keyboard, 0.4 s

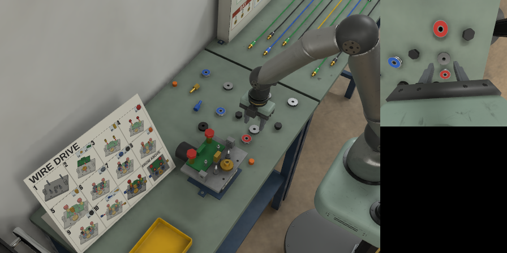R 216 1200 986, 0 100 0, 81 0 -58, 49. Base. Camera 1249, -1 78 63, 100 1 0

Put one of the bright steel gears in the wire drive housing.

> d2 f27
